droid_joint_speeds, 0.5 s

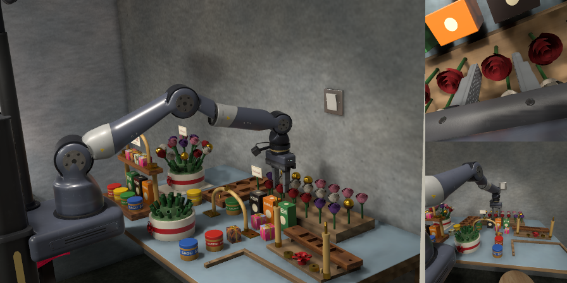R joints 20 74 30 0 77 -13, 681 -229 926, 0 1 -100, 12 99 1, 44. Torso joints 575. Base. Camera -514 -1550 1557, 56 79 -25, 81 -59 -7

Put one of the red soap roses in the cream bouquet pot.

[0.00, 0.02, 0.00, 0.00, -0.02, 0.00, 0.79, 0.000, 0.000, 0.000, 0.000]
